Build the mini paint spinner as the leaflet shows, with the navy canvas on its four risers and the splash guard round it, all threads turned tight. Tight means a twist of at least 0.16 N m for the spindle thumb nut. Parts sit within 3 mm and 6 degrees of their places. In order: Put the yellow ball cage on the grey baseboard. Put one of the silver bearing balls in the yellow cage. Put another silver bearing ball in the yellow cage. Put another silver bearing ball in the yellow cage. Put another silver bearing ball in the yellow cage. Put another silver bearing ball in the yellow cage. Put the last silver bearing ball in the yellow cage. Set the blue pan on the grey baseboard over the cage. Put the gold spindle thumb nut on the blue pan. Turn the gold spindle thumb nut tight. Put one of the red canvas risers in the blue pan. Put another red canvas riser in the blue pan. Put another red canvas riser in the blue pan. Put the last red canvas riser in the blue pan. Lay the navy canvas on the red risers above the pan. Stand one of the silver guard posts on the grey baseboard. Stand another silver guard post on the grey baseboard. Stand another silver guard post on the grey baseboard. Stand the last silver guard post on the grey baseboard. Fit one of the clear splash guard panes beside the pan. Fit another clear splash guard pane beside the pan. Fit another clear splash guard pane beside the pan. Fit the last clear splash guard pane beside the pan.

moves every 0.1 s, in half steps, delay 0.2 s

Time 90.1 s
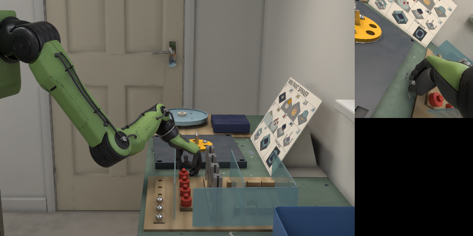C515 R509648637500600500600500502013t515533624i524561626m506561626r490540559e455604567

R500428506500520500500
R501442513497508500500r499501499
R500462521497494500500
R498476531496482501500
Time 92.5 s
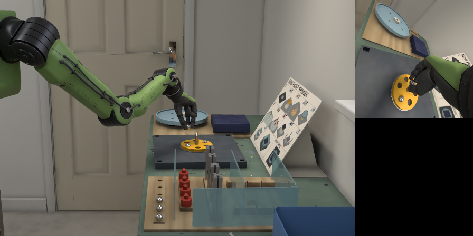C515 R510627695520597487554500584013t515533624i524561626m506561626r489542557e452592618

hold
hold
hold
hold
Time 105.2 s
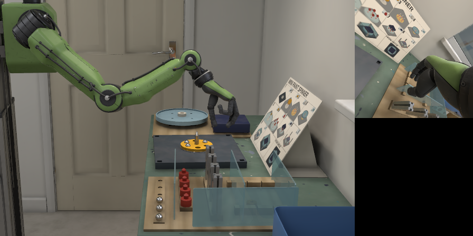C515 R536604631498597477600500491027t515526625i523568626m506568626r490540566e446587639

R453508448507536499500
R453508448506536498500
R456508448506536498500
R459508451506536498500
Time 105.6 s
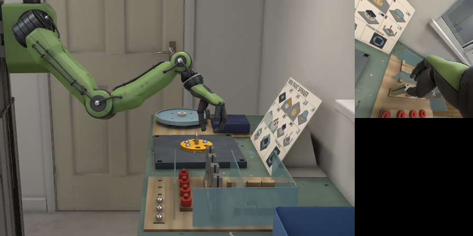C515 R525605619494599484593500463027t515526625i523568626m506568626r490540566e440590630

R459506454506536498500
R459508454504538499500
R460508455504538499500
R463508458503536497500
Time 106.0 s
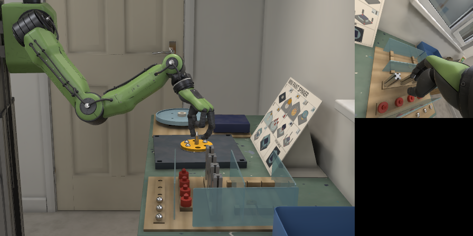C515 R516607609493599490580500439027t515526625i523568626m506568626r490540566e434592622

R464508460502536496500
R465508461502536496500
R467508463503538497500
R468508464503538497500
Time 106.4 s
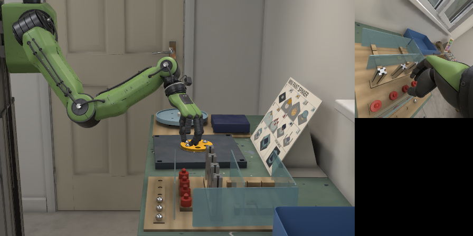C515 R508609600494600495560500420027t515526625i523568626m506568626r490540566e430591615

R467508465502536496500
R468508467500536497500
R469508468502536496500
R472510469500538497500
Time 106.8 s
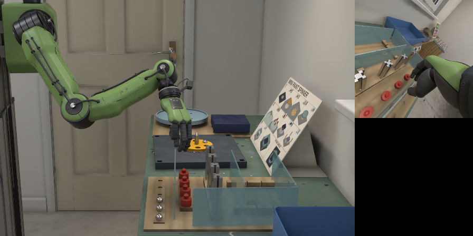C515 R502611594495600498539500408027t515526625i523568626m506568626r490540566e426591610

R473514470500536497500
R477520475500530497500
R479528479500526497500
R481544482499518499500
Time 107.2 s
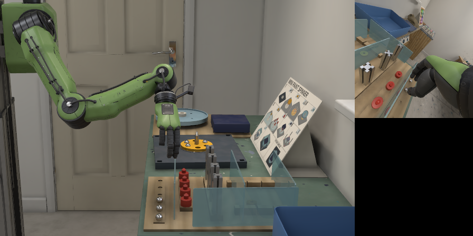C515 R496614586498600500509500400027t515526625i523568626m506568626r490540566e424590608

R487560485499510499500
R491578490500500500500
R495584494500490500500
R496570498499486499500
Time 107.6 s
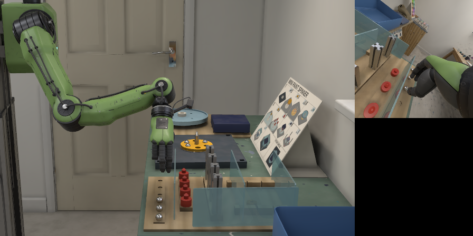C515 R493625583500600500498500400027t515526625i523568626m506568626r490540566e421592607

R497548500499488499500
R499524501500492500500
R501508501
hold
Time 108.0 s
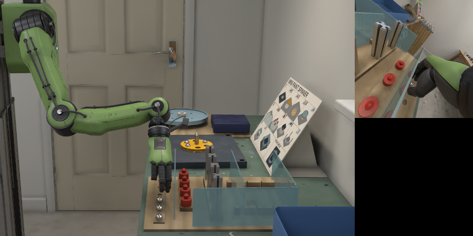C515 R492637582500600500506500400027t515526625i523568626m506568626r490540566e416596608

hold
hold
R493500495499508499500
R487504488499516499500
R484508482500520500500
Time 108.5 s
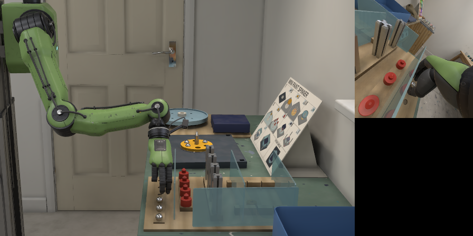C515 R492639582500600500507500400027t515526625i523568626m506568626r490540566e415596608

R484512482500520500500
R488518487
R493524493500500500500
R496524498500494500500
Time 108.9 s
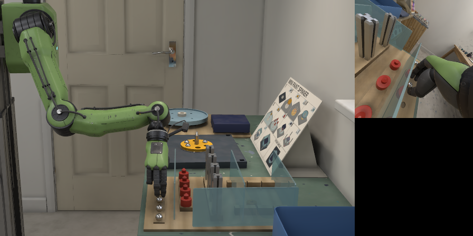C515 R489640579500600500496500400027t515526625i523568626m506568626r490540566e415596608

R497520500500490500500
R500512500
R500504500
hold
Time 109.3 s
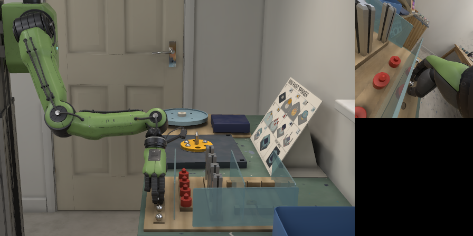C515 R488645578500600500496500400027t515526625i523568626m506568626r490540566e414597608

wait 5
Rt500506500i500493500m500494500
hold
Rt500506499i500493499m500494499
Ri500493499m500494499
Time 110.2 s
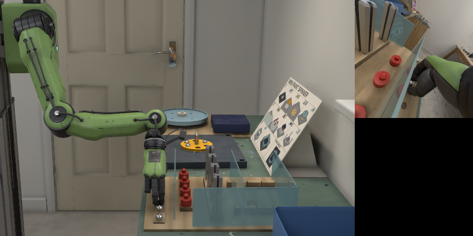C515 R488646578500600500498500400021t515528625i523565626m506565626r490540566e413597608

Rt500501500i500497500m500494500
Ri500499500
Rt501502500i500497499m500500499
Rt501507498i499495498m500499498r500500498
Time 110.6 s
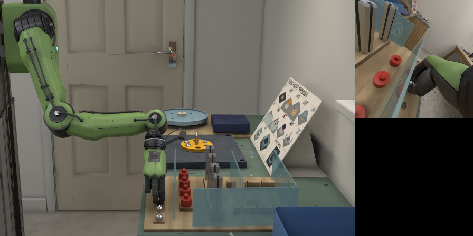C515 R488646578500600500498500400014t514530625i524560626m506558626r490540566e413597608

Rr500500497
Rt501507498i499495499m500498500
Rr500500497
Rr500500497
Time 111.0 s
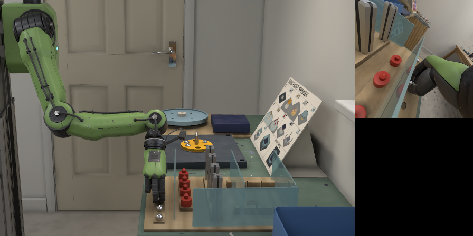C515 R488646578500600500498500400013t514531624i524560626m507558625r490540564e413597608

Rm500497499
Rt500503499i500497499m500499499r500500499
Rt500499500i500500499m500501500r500500502
Rt500499500i500502500m500502500
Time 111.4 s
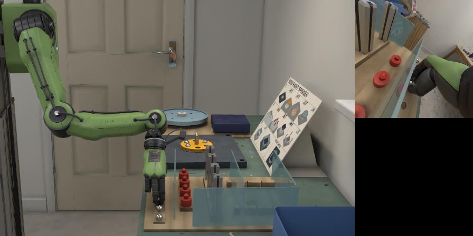C515 R488646578500600500498500400013t515531624i524560626m507558625r490540561e413597608

Rt500497500i499503500m500503500
Rt500496500i500504500m500504500
Ri500505500m500505500
Rt501500500m500505500r500500502
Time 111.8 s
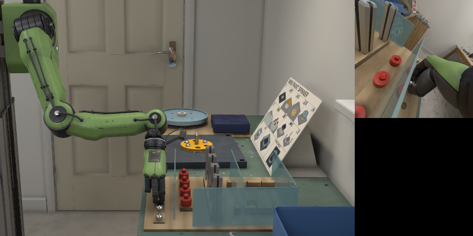C515 R488646578500600500498500400018t514528624i524562626m507560625r490540563e413597608

Ri500502500
R500500500500498500500r500500502
R500500503500496500500i500499499r500500502
hold
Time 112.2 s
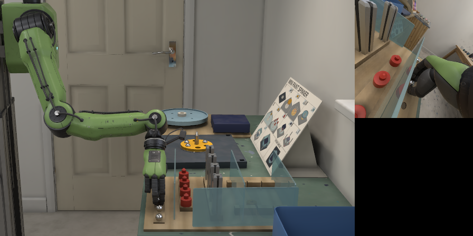C515 R488646578500600500498500400024t515527624i524567626m507566625r490540564e413597608

R501500501
hold
hold
hold
Rt500505500i500496500m500495500
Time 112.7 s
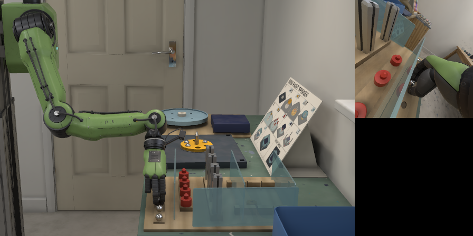C515 R488646578500600500500500400023t515528624i524566625m507566625r490540566e413597608

hold
Rt500505500m500495500
Rt500502500i500496500m500495500
Rt500499500m500495500
Rt500504499i499499500m499499499
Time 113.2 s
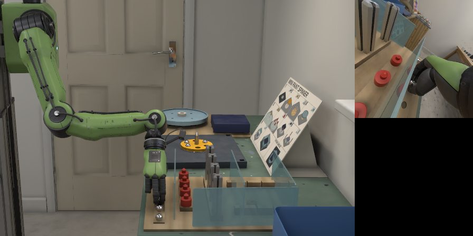C515 R488646578500600500500500400016t515531625i524562625m507562625r490540566e413597608

Rt501509497i499499499m499498498r500500497
hold
Ri499497499m500497499r500500497
Rt500507499i499495499m500496499r500500497
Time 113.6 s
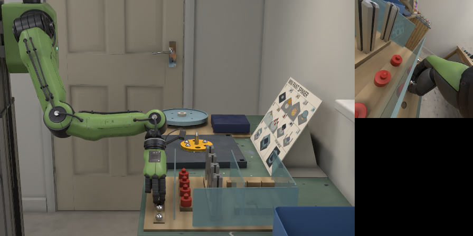C515 R488646578500600500500500400014t515533624i524562625m506560625r490540564e413597608

Rr500500497
Rr500500497
hold
R500490500500504500500t500508498i500497499r500501498
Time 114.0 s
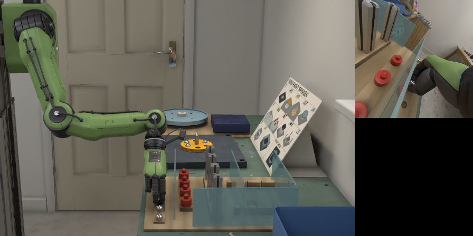C515 R488646578500600500500500400013t515533625i523561625m506560625r490540561e413597608

R500476500500510500500
R500458500500518500500
R501440501500526500500i499496499r500501499
R500436500500526500500
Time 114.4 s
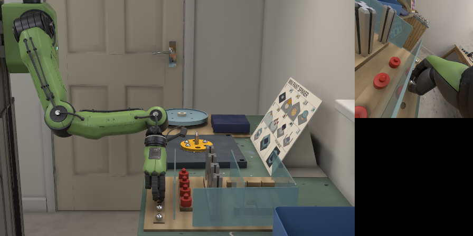C515 R488644578500600500496500400013t515533625i524562625m506560625r490541559e414596608

R499446501500520500500
R499466501500512500500
R499484499
hold
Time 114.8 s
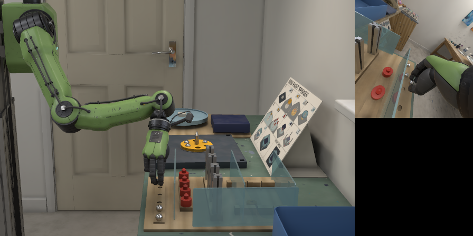C515 R488630579501600499478500402013t515533625i524562625m506560625r490542558e419593607

hold
hold
R499496501
R499482501e501482501
R500464500e501462501
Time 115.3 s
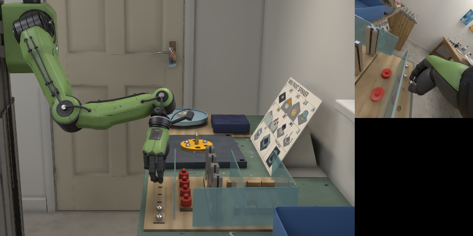C515 R488629578501600499477500403013t515533625i524562625m506560625r490542558e420592607

R500454500e501454501
R499454501e501456501
R499460501e501458501
R500474500e501472501
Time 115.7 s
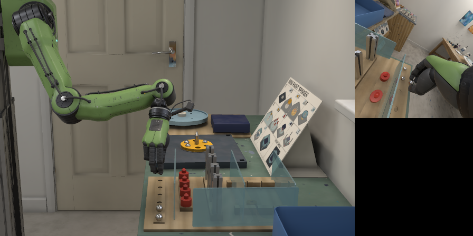C515 R488621578501600499477500403013t515533625i524562625m506560625r490542558e420585607

hold
hold
hold
B500500492
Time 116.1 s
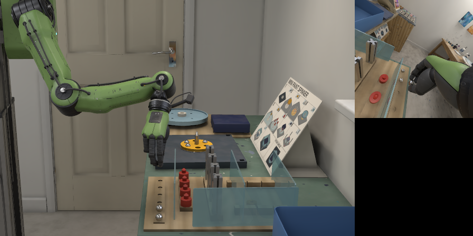C515 R488617578501600500477500403013t515533625i524562625m506560625r490542558e420579607

B500500480
R499498499500502500500 B500500471
B500500475
R500500500500500500500
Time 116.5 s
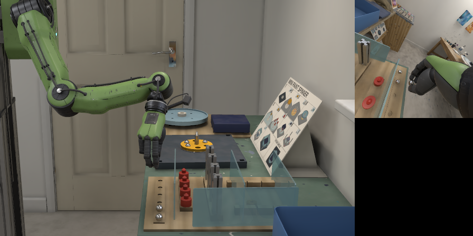C515 R484617574500600499473500404013t515533625i524562625m506560625r490542558e418580605

hold
hold
hold
hold
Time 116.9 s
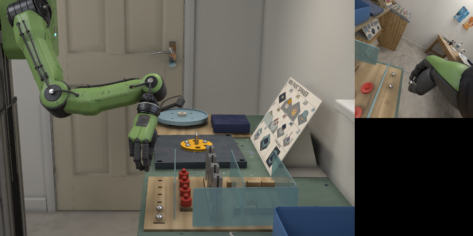C515 R480617569500600500470500405013t515533625i524562625m506560625r490542558e414579603

R501498507500492500500
R506494519500484500500
R510492529500476500500
R513492536500470500500t499507498m500497499
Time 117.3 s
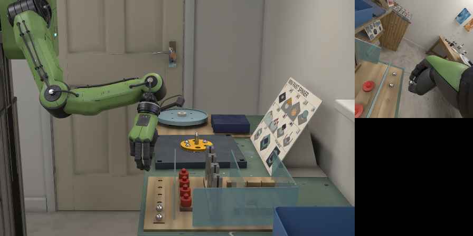C515 R480617571500600500474500404013t515533625i524562625m506560625r490542558e413580603

R515492541500466500500
R516492542500464500500
R516492545500464500500
R517492546500464500500
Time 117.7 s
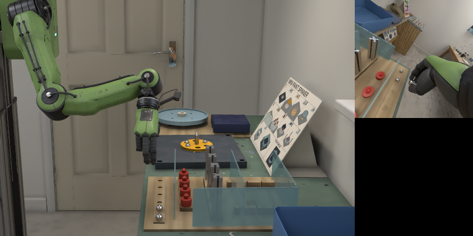C515 R482615577501600500493500400013t514533625i524561625m506560626r490542558e411582604

R518492548500464500500
R518492551501466501500
R519492555500464500500
R519492555500464500500
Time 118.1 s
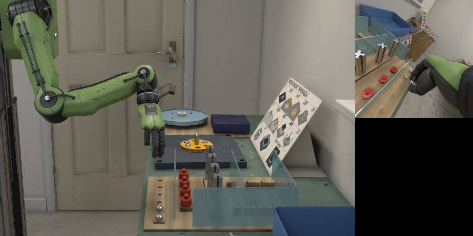C515 R486613588500600500524500403013t514533625i524561625m506560626r490542558e408585606

R521492556500464500500
R522492558500464500500
R522492561501464499500t501507498
R523492562501464499500
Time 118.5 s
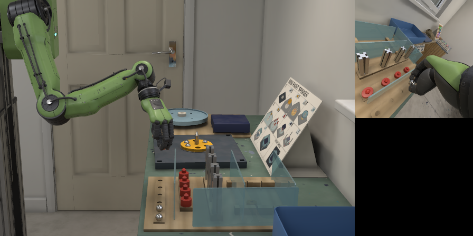C515 R490611600500600500549500413013t514533625i524561625m506560626r490542558e408588610

R523494565500464500500
R523494568500464500500
R524498569500464500500
R526502571500464500500
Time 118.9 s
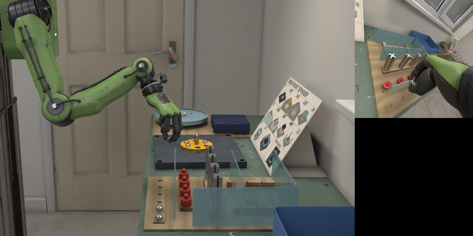C515 R495610611500600500568500427013t514533624i524561625m506560626r490542558e410591617

R526510571500464500500
R525518574500464500500
R527524575501466499500
R528528580501466499500
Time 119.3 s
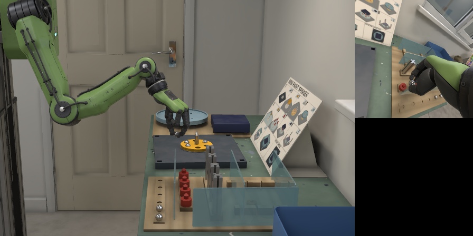C515 R500611626500600500586500448013t514533624i524561625m506560626r490542558e413595627

R529530584500464500500
R529532587500464500500
R532534590500464500500
R531536593500464500500t502507498
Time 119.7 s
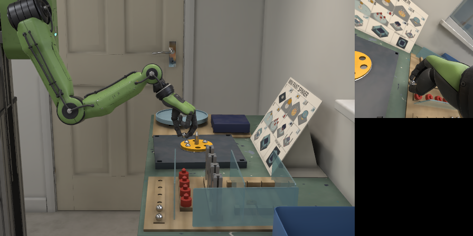C515 R507617645500600500597500476013t514533624i524561625m506560626r490542558e415597639

R533536597501466499500
R531536595501468499500
R532534590501472499500
R526534581500476500500
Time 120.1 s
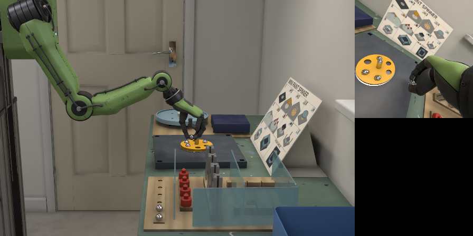C515 R514625665500600500600500502013t515533624i524562625m506560626r490542558e419597653

R520526562500482500500
R514518543501488499500
R507510523501494499500
R500502508
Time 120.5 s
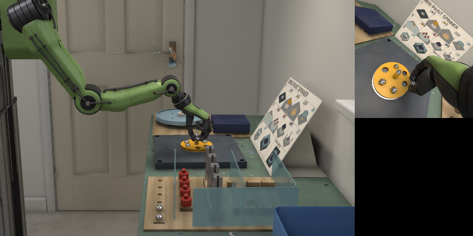C515 R519631679499600500598501518013t515533624i524562625m506560626r490542558e424594663

R499498501
hold
hold
R500514500
R499528501
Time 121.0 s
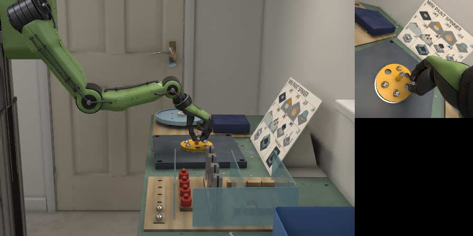C515 R520633682500600500598500520013t515533624i524562625m506560626r490542558e425593665

R497530500
R499524499
R500514500
hold
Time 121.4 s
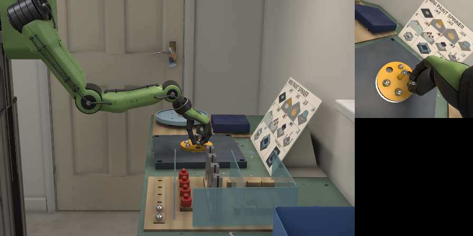C515 R519636682500600500598500520013t515533624i524562625m506560626r490542558e424593665

R500500500
hold
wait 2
Rt500506498i499495498
hold
